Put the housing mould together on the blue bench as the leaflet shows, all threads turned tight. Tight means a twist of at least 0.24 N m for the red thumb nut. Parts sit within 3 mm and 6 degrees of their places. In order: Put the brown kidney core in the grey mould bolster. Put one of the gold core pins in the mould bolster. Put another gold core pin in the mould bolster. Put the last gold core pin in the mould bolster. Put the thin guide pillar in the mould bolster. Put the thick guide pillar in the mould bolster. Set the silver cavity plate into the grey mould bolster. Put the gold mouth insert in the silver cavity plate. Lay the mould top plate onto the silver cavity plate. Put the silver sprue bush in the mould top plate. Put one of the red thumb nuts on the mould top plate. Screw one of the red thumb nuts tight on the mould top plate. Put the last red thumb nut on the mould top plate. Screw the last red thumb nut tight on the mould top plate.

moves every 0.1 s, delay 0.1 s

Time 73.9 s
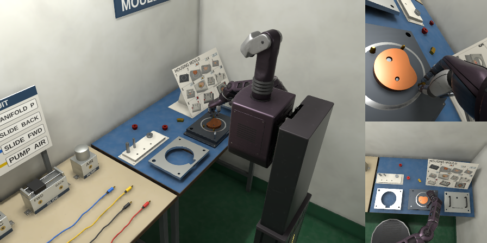C535 R542759630500600501401500512000t512529604i513547606m505537559r492534553l482533548e597684580

Rt500501500i500498500
Rt501500500i500499500
Rt500498500i500502500
Rt500496500i500504500
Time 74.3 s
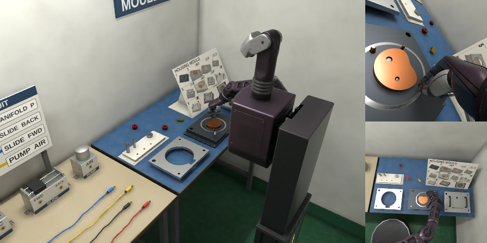C535 R542759630500600501401500512001t512528604i513547606m505537559r492534553l482533548e597684580

Rt500493500i499509499m500500501r500500501l500500501
Rt500496500i499507499m500500502
Rt500499500r500500502
Rt501501500i500501500l500500501
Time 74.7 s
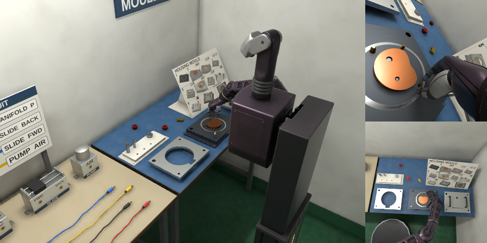C535 R542759630500600501401500512010t512523604i513555605m505537561r492534554l482533549e597684580

R500498498m500500501
R500494498r500499501
R496489496499502500500l501500501
R490483493497504501500m500500501
R481479488494508501500
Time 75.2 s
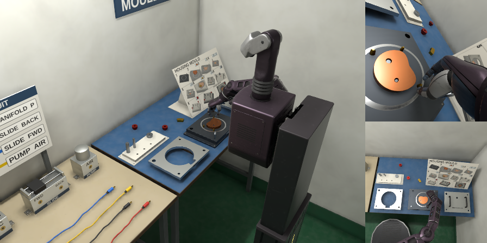C535 R541756629500600500401500513009t513524604i513555605m505537562r492534556l482533550e599682581

R470477482491512502500
R461480477489515503500e494488506
R454484473487517505500
R451488470486518506500
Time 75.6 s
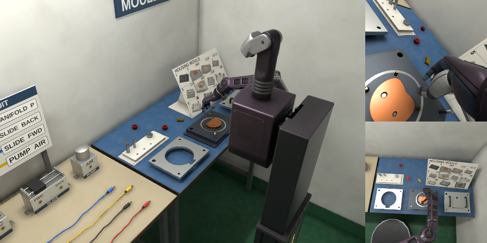C535 R528748622496599487405500530009t513524604i513555605m505537562r492533556l482533550e598677583

R449491469486518506500
R450493469487518507500
R450495469487519508500
R451496468488519509500
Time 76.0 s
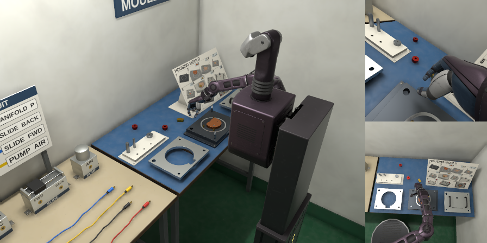C535 R507744609481594472416500554009t513524604i513555605m505537562r492533556l482533550e590678584

R450497468488519510500
R450499467489519510500
R451500467490519511500
R451501468491519512500
